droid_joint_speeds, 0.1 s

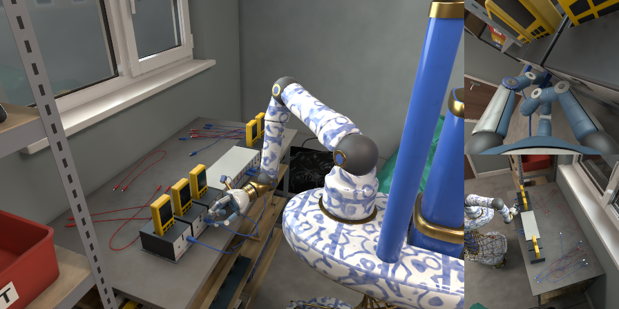R joints 38 69 16 122 91 63 -21, 469 104 814, 47 86 -19, 7 -26 -96, 13, tips 0 -4 143, -18 -11 96, -7 17 147. Torso joints 528. Base. Camera -18 815 1501, 43 -77 -47, -88 -47 -4

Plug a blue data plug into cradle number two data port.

[0.00, 0.00, 0.00, 0.01, 0.00, 0.00, -0.01, 0.85, 0.000, -0.020, -0.020, 0.000, 0.000, 0.000, -0.070, 0.091, 0.020, 0.001, 0.000, 0.000, 0.00]
